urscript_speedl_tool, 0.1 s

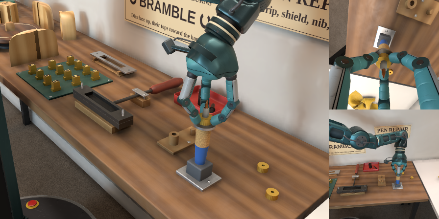R 96 355 636, 0 100 0, 88 0 48, 22, tips 0 -20 152, 16 9 152, -16 10 152. Base. Camera 507, 2 48 88, 100 -5 0

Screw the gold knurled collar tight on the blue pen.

speedl(in_tool([0.000, 0.000, 0.000, 0.00, 0.00, 0.00]), a=5)
rq_move(243)
set_thumb([0.000, -0.009, 0.007])
set_index([0.000, 0.000, 0.000])
set_middle([0.000, 0.000, 0.000])
set_base([0.000, 0.000, 0.00])
